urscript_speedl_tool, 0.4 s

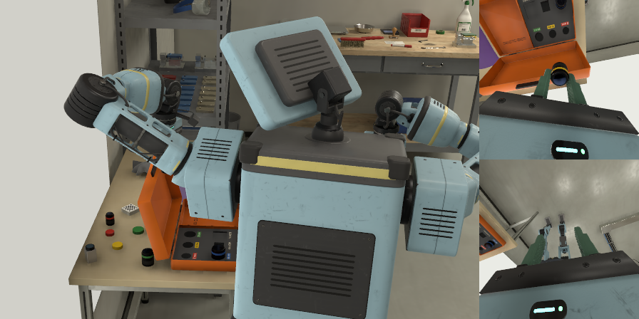R 414 755 1573, 0 100 0, 98 0 -19, 58. L -192 739 1600, -1 100 -1, -43 -1 -90, 31. Base. Camera 1052, 1 41 91, 100 -3 0

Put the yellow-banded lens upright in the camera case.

speedl(in_tool([0.000, 0.000, 0.000, 0.00, 0.00, 0.00]), a=5) # right
rq_move(120) # right
speedl(in_tool([0.098, -0.094, 0.062, -0.01, 0.00, -0.62]), a=5) # left
rq_move(194) # left
set_base([0.000, 0.000, 0.000])
